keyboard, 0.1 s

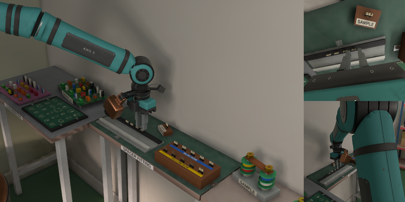R -33 723 1194, 0 100 0, 68 0 -73, 22. Base. Camera 764, 0 46 89, 100 -1 0

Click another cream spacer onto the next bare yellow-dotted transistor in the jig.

> d1 f3
